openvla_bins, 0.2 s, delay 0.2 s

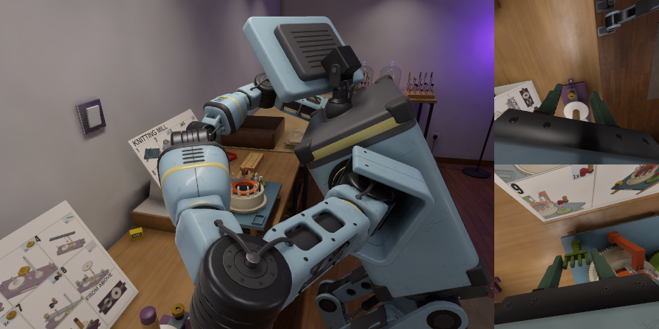R -132 96 976, 3 91 41, 30 -40 87, 52. L -99 158 647, 4 91 41, 75 24 -61, 53. Base. Camera 620, -4 -91 -41

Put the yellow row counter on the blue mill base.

138 103 137 128 128 128 121 106 129 153 134 105 121 123 128 128 128
